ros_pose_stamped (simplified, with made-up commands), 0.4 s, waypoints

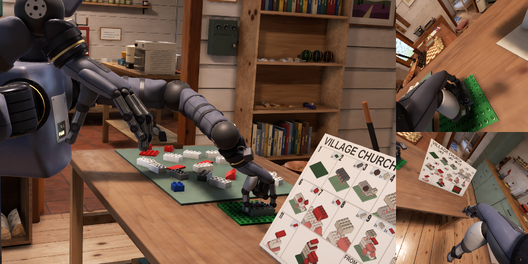R 330 -501 1109, 0 0 -100, 100 0 0, 96, tips 15 -12 123, 21 106 124, 4 106 125, -13 107 122, -28 104 102. L 636 35 827, -2 -1 -100, -92 -38 2, 33, tips 15 -21 124, 15 -93 127, 6 -45 63, -11 -43 56, -22 -42 51. Base. Camera 485 -1348 1295, -1 98 -19, 100 2 5
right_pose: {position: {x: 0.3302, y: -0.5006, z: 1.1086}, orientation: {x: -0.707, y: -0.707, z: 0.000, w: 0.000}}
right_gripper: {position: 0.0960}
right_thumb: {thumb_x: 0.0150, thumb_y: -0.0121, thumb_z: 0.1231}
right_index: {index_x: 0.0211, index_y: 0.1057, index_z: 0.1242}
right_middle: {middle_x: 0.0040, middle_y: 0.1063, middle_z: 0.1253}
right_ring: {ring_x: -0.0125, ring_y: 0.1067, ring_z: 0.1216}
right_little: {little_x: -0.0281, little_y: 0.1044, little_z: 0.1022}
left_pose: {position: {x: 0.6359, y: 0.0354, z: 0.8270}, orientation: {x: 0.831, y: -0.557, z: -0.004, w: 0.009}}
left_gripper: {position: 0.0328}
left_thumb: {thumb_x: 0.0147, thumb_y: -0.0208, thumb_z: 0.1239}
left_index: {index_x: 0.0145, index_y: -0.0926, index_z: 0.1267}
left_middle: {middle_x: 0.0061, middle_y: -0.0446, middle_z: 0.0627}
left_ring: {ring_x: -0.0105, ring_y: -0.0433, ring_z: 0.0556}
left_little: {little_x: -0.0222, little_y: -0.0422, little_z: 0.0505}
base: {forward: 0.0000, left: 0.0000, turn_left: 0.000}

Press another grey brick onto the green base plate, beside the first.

right_pose: {position: {x: 0.3309, y: -0.5004, z: 1.1089}, orientation: {x: -0.707, y: -0.707, z: 0.001, w: 0.001}}
left_pose: {position: {x: 0.6359, y: 0.0354, z: 0.8090}, orientation: {x: 0.831, y: -0.557, z: -0.004, w: 0.009}}
left_gripper: {position: 0.0180}
left_thumb: {thumb_x: 0.0191, thumb_y: -0.0620, thumb_z: 0.1072}
left_index: {index_x: 0.0184, index_y: -0.0471, index_z: 0.1221}
left_middle: {middle_x: 0.0061, middle_y: -0.0447, middle_z: 0.0626}
left_ring: {ring_x: -0.0103, ring_y: -0.0427, ring_z: 0.0558}
left_little: {little_x: -0.0218, little_y: -0.0421, little_z: 0.0505}
base: {forward: 0.0002, left: 0.0000, turn_left: 0.000}
